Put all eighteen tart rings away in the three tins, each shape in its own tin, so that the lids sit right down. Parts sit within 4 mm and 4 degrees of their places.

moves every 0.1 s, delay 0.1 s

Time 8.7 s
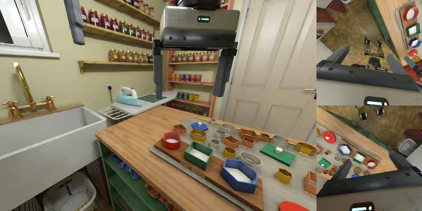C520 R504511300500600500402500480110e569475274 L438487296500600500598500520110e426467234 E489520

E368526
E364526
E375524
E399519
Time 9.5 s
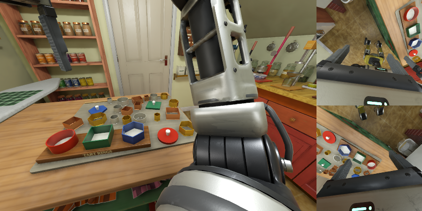C529 R445507282500600500450500414110e508471312 L404483230500600500550500586110e442463180 E441530

hold
hold
hold
R494509514501504500460
R487519528501509500460
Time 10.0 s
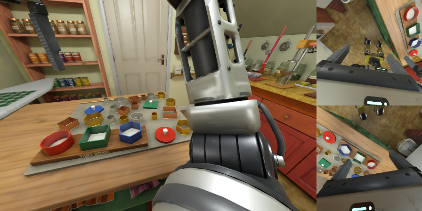C529 R444508284500600501448501414101e507471314 L404483230500600500550500587110e443463180 E441530

R482527538501512500460
R481529542502514500471e495510512
R481531543502514501500e494510511
R480531542502514501500e492511512
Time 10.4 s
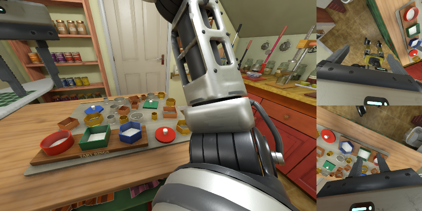C529 R437519299500600502435502424042e505475318 L404483230500600500550500587110e443463180 E441530

R480532543503514501500e488516516
R480532543503514501500e486520518
R481533542502515501500e486521516
R481533541502515501500e485524515
